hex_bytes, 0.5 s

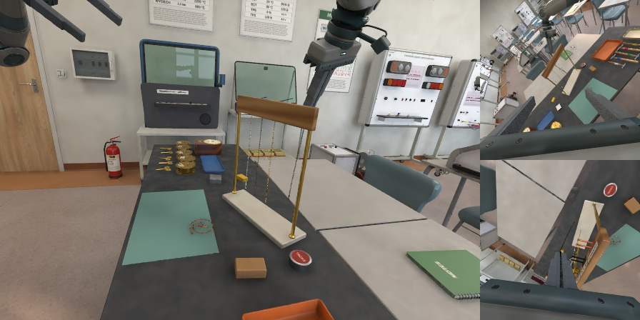R 193 53 640, -9 87 49, -80 22 -55, 3. L -372 -105 679, 81 59 5, -26 44 -86, 128. Camera 424, 2 33 94, 100 -7 0

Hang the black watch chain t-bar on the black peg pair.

7CC81182A7F17FF809FFF800800800800800800000
